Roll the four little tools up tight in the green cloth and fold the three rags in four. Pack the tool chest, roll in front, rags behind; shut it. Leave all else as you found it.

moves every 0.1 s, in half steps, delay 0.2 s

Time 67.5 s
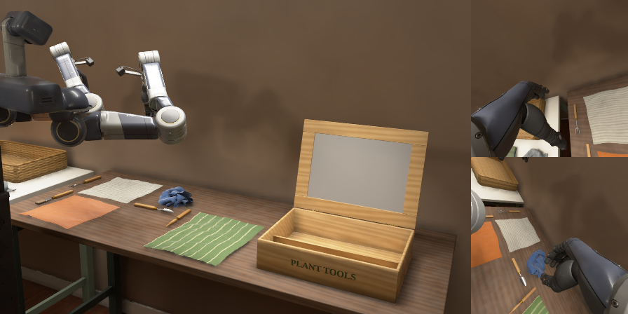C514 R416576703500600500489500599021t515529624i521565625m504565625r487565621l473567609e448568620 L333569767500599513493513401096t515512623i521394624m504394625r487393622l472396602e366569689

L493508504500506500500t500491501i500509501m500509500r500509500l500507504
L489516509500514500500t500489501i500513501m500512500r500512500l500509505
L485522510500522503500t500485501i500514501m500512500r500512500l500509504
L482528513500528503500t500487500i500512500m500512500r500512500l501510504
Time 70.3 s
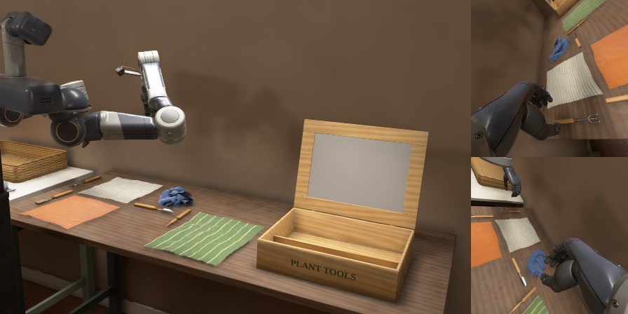C514 R416576703500600500489500599021t515529624i521565625m504565625r487565621l473567609e448569620 L318630795505599510401503515046t515484624i521422625m504422625r488421622l473420609e335561741

L519572529504532501500
L516562524506526503500e465542520
L512546517504520501500
L507530512503514500500
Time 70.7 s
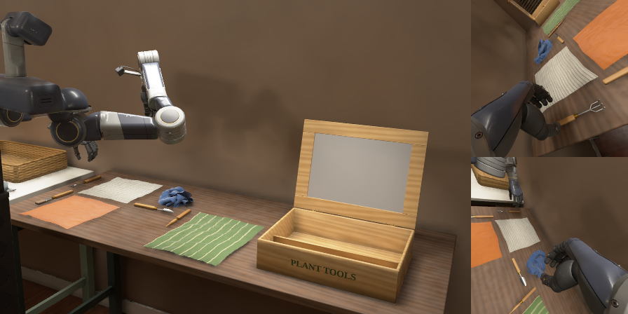C514 R415576703500600500489500599021t515529624i521565625m504565625r487565621l473567609e448569620 L322645802506599510407501537046t515484624i521422625m504422625r488421622l473420609e328575746

L503514506503508500500
hold
L500498497
hold
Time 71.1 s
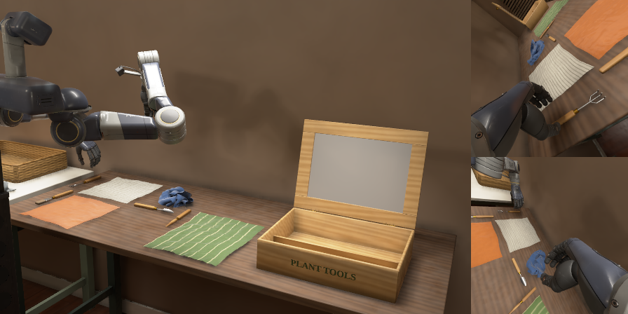C514 R415576703500600500489500599021t515529624i521565625m504565625r487565621l473567609e448569620 L324653805506599512412500548046t515484624i521422625m504422625r488421622l473420609e323579748

hold
hold
L500498497
L501496496
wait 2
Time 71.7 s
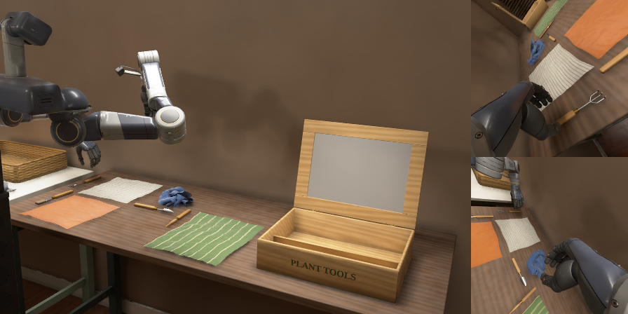C514 R415576703500600500489500599021t515529624i521565625m504565625r487565621l473567609e448569620 L324653805506599512412500547046t515484624i521422625m504422625r488421622l473420609e323579748

hold
L500510497t500495500i500505500m500505500r500505500l500505500
L500520497
L501532499i500505500m500505500r500505500l500505500
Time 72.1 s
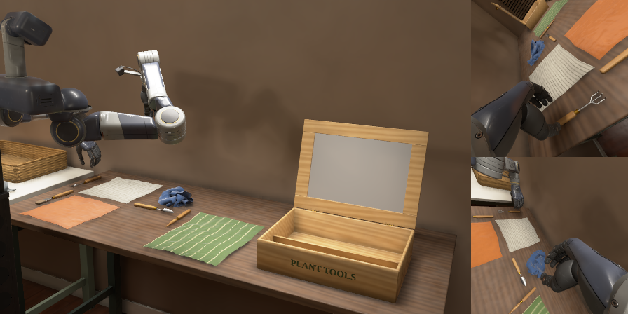C514 R415576703500600500489500599021t515529624i521565625m504565625r487565621l473567609e448569620 L324653805506599512412500547046t515484624i521422625m504422625r488421622l473420609e324579748

L503540500t500500501i500501500m499500500r500503500l500503500
L501548499t500494499i500504499m500501499
L503550497t500498500i500501500m500501500
L501548499t500494499i500503500m500502500r500501500
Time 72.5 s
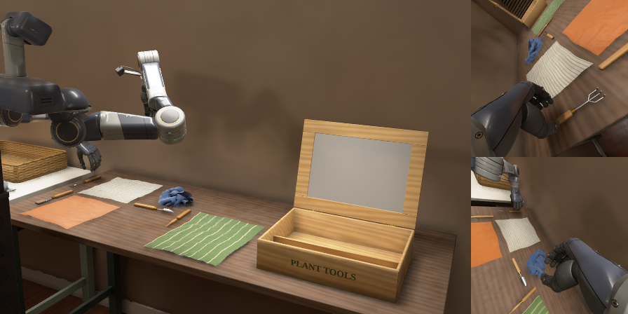C514 R415576703500600500489500599021t515529624i521565625m504565625r487565621l473567609e448569620 L325659805506599512412500548037t515479624i521428625m504428625r488427622l472425609e322584748

L500540497t501489498i500506499m500504500
L500528497t500499500i500501500m500500501e480514503
L499518499t499505501i500497500
L500510497i500496501m500499500
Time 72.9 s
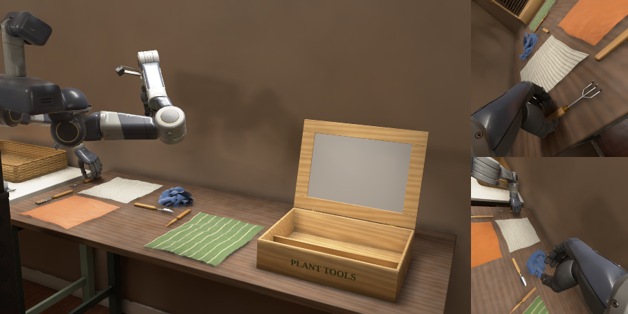C514 R415576703500600500489500599021t515529624i521565625m504565625r487565621l473567609e448569620 L325670805506599512412500548027t516473623i521432625m504429625r488428622l472426609e318590748

hold
Lt500501500i500498501
hold
Lt500495500i500502500m500504500r500504500l500504500
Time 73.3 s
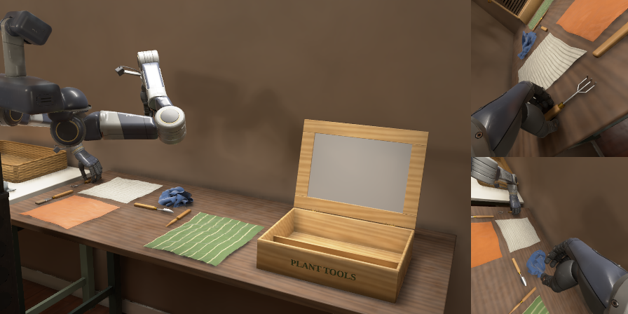C514 R415576703500600500489500599021t515529624i521565625m504565625r487565621l473567609e448568620 L325673805507599512412500548032t515477624i521431625m504429625r488429622l472426609e316591748

Li500504500r500505500l500505500
Lt500495500m500505500r500505500l500505500
Lt500496500i500504500m500505500r500505500l500505500
Lt500496500i500505500m500505500r500505500l500505500
Lt500496500i500505500m500505500r500505500l500505500
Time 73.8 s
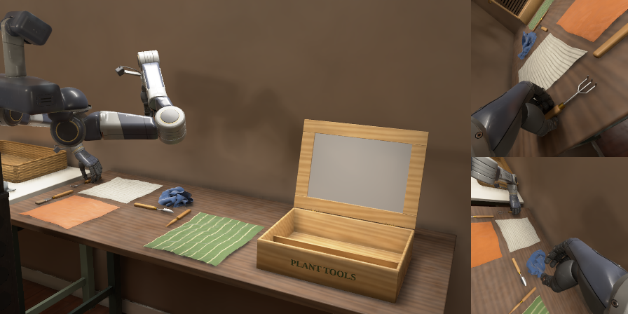C514 R415576703500600500489500599021t515529624i521565625m504565625r487565621l473567609e448568620 L326672805507599512412500548024t515473624i521433625m504433625r488433622l472431609e316591748

Lt500496500i500505500m500505500r500505500l500505500
Lt500496500i500506500m500505500r500505500l500505500
Lt500501500i500506500m500500499r500505500l500505500
Lt500501500i500507500m500499500r500505500l500505500
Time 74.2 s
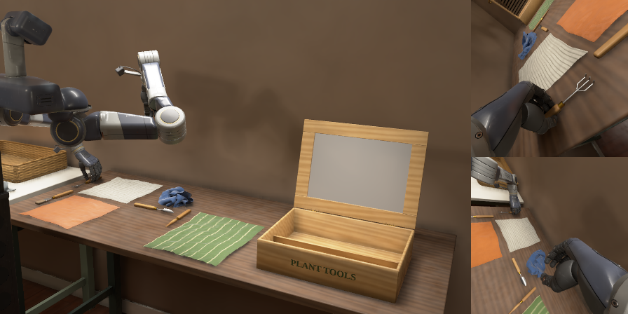C514 R416576703500600500489500599021t515529624i521565625m504565625r487565621l473567609e448568620 L326672805507599512412500548016t515469624i521436626m504439625r488439622l472436609e316591748

Lt500495498i500504498m500502499r500504500l500504500
Lt501486496i500506497m500504499
Lt502480494i500508496m500506498r500502499
Lt502480494i500509497r500503499
